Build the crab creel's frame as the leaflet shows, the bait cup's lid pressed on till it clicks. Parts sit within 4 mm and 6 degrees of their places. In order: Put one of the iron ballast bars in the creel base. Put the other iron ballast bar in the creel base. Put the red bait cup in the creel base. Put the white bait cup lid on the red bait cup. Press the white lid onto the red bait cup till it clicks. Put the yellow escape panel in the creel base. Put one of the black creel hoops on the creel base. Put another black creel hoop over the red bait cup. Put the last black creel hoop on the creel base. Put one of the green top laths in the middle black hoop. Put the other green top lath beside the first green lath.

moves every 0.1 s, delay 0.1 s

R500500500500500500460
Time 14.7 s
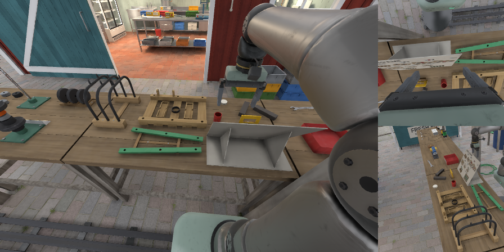C545 R542573351500600500400500509110e538521260

R502502503500500500460
R505505508501501499463
R511510518502502499500
R517515528504504498500
R522520536505505497500
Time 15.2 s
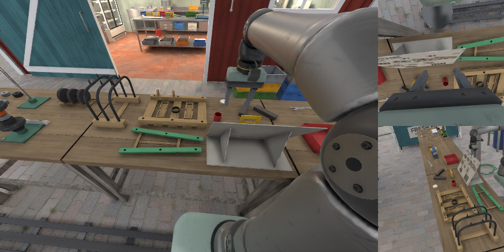C545 R546576357501600502401501511066e539521264

R525521539505505497500
R527523542506505498500
R527523543506505497500
R526523542506505497500
R526523543507505498500
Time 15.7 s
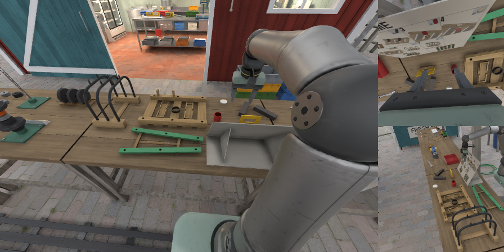C545 R560589379507599511402505521066e543524281

R527523542507505498500
R527523542507505497500
R527523543507505497500
R526523542507505498500
R526523542507505498500
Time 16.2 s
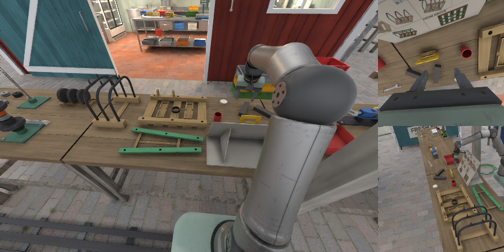C545 R575602402513597522405506531066e548531299

R527522542507506498500
R527522543507505498500
R527523543507505498500
R526523543507505498500
R526522543507505499500
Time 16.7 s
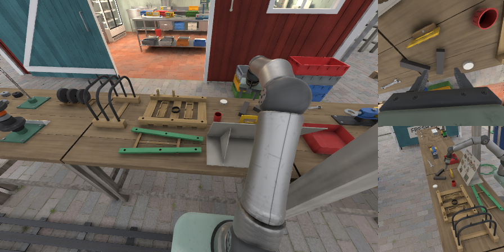C545 R590615425519593532409505541066e555545318

R525525541507505499500
R524530537507505498500
R518535529507504498500
R511538518507504499500
R505533508505503499500
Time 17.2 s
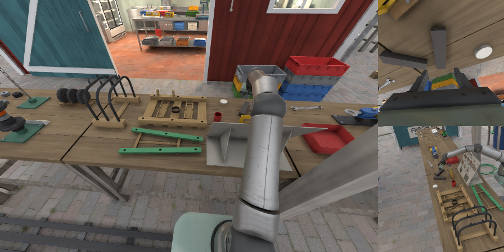C545 R602631444524588541413501550066e561565334

R501523503
R500512501501500500500
hold
hold
hold
hold
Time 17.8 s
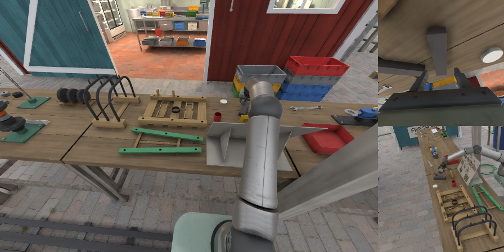C545 R603640445526586543414500551066e561568336

R500505500
R500510500
R500517500
R501522499
R501520499
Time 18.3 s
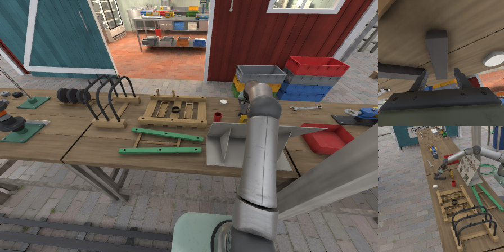C545 R603645445526586543414500551066e561569337

R500512500500501500500
R500505500
hold
R500500500
R499500500500500500460
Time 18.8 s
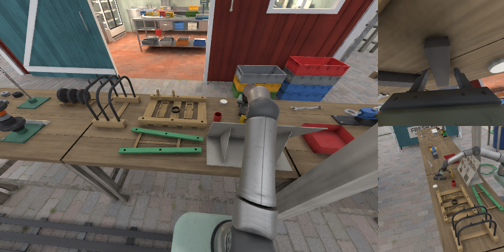C545 R603650445526587543414500552066e561572338

R500500500500500500460
R500500500500500500460
R500500500
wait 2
R500500500500500500461
hold
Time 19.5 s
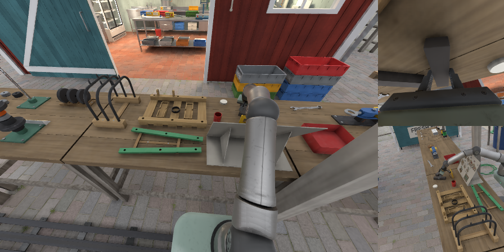C545 R603650445526587543414500552040e561572338

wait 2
R500494500500499500500
R499487500
R495472500500497500500
R489458500501496500500
R475454498502496499500
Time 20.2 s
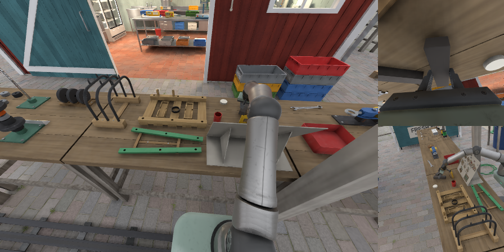C545 R601644445524587542413500549040e561570337

R462464497501495499500
R453477497501494500500
R451488496501494500500
R448492496500494500500
R447491496500495500500
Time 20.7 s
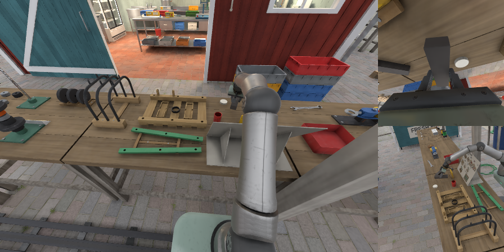C545 R579632444520587546408500540040e552558331

R449491496501495500500
R449492496501494500500
R449492496500494500500
R448492495500495500500
R448491495501494500500
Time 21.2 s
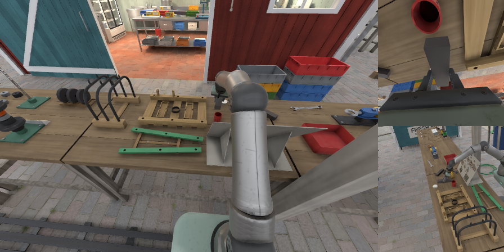C545 R550630442515587547405500530040e539553328

R449492495501494500500
R450493496501495500500
R449492496501495500500
R449491496500494500500
R450493496500494500500
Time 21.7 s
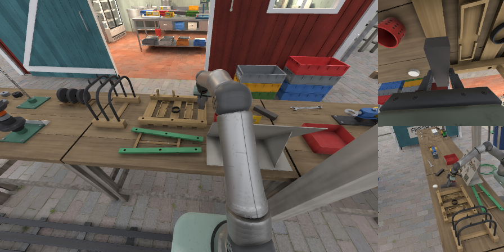C545 R522628441510587549402500520040e528551326

R454500496501495500500
R461509496501495500500
R475520497501495500500
R487526498500496500500
R496522498
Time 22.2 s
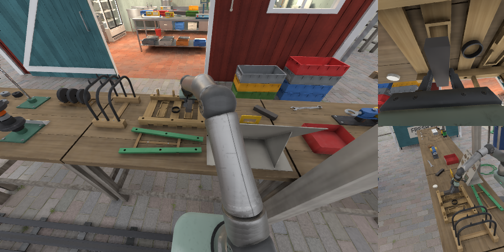C545 R501635440505587550401500510040e519554327

R499513498
R501502498501500500500
hold
R500495499
hold
hold
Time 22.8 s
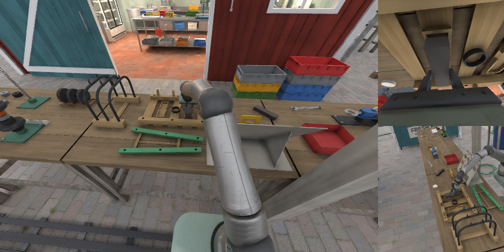C545 R501641440505587549400500509040e518557328

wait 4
R500495499
hold
hold
hold
R500498499
R500501499
R500502499
R500501499
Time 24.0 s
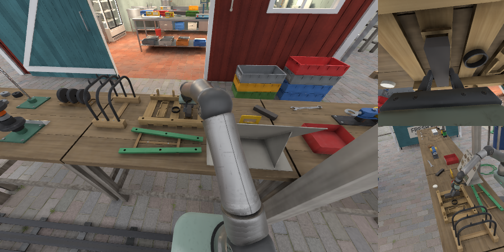C545 R501643440505587549400500509040e518557329

R501500499
R501501498
R500503498
R499503499
R500500499
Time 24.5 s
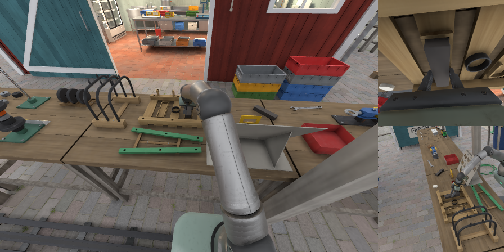C545 R501646440505587549400500509040e517558330

Re503500501
hold
R500496499501500500500
hold
hold
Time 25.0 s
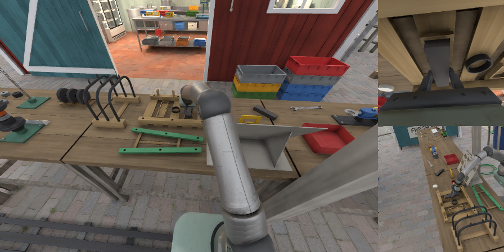C545 R501647440505587550400500509040e517559330

R500499500500500500518
hold
hold
hold
hold
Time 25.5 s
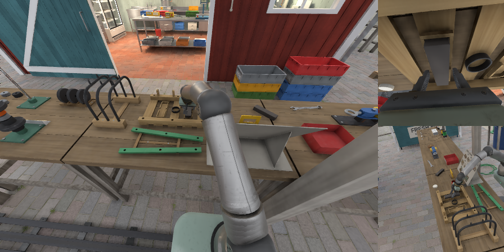C545 R501647440505587550400500509058e517559330

hold
hold
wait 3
R500501500
hold
hold
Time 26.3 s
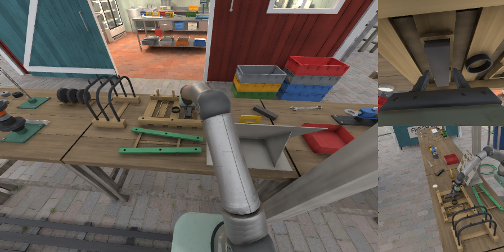C545 R501647440505587550400500509058e517559330

hold
R500498500
R500493500e501493500
R500486500e501485501
R500479500e501479500
R500475500e501477499
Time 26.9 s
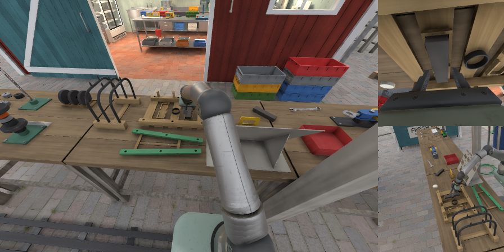C545 R501647440505587550400500509058e518560330

R500474500e501477499
R500476500e500478499
R500479500e500479500
R500480500e500479500
R500480500e500479500
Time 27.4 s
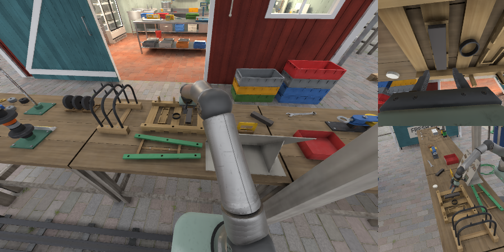C545 R501645440505587550400500509058e518560330

R500480500e500480500
R500480500e500480500
R500483500e499481501
R500488500e499484502
hold
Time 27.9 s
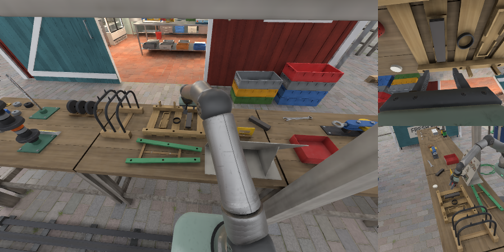C545 R501646440505587550400500509058e518560330

hold
R500500500
hold
hold
R506500500500501500460
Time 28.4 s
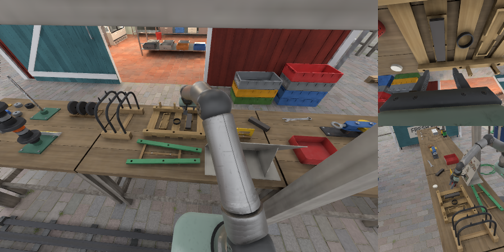C545 R501647440505587550400500509058e518559331

R514501499500501500460
R527502499501501500460
R537502499501502500477
R546503498
R550504498500502500500
